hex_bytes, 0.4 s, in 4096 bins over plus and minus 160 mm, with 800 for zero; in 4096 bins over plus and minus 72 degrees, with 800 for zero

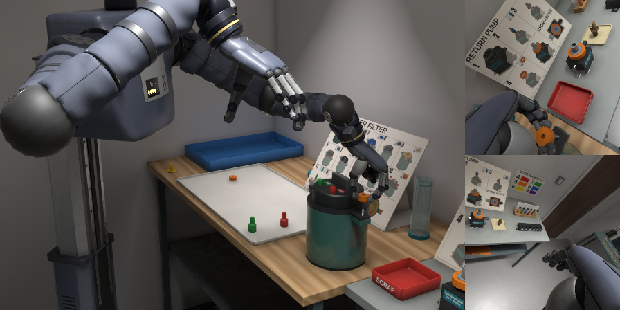R 48 217 865, 0 100 0, 95 0 -31, 96, tips 15 -12 123, 21 106 124, 4 106 125, -13 107 122, -28 104 102. L 316 508 1245, -17 99 1, -98 -17 7, 21, tips 15 -27 124, 24 -61 125, 7 -64 125, -10 -42 56, -22 -42 51. Base. Camera 1578, 0 31 95, 100 1 0

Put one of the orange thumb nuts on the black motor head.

80080080080080080000080080080080080080080080080080080080080080080080E7DF87E81280C802F05800800800800800800800800800800800800800800800800800800
